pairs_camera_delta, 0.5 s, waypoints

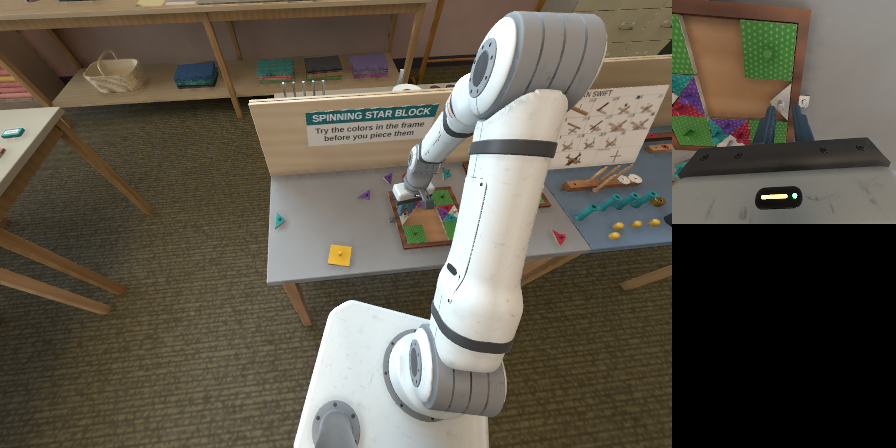R 227 -45 836, 0 53 85, -97 22 -14, 22. Base. Camera 737, 0 -54 -84

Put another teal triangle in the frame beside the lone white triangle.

position x=-166 y=-11 z=-22 rotation rx=+0.1 ry=-7.2 rz=-11.3 | base forward=+0 left=+0 turn_left=+0.0
